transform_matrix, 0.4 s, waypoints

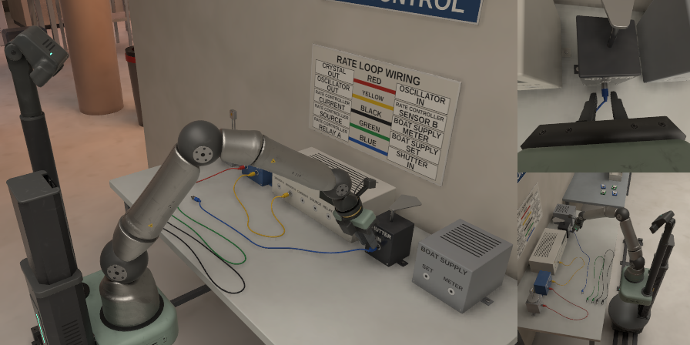R 612 -293 71, 45 -18 -87, 0 -98 20, 25. Base. Camera -281 -996 846, 53 71 -46, 80 -60 0
matrix: 0.892 0.001 0.453 0.612 0.092 -0.979 -0.179 -0.293 0.443 0.202 -0.873 0.071; gripper: 0.025
base: 0.000 0.000 0.000

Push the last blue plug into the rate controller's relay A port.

matrix: 0.846 0.234 0.478 0.574 0.287 -0.957 -0.039 -0.213 0.449 0.170 -0.877 0.101
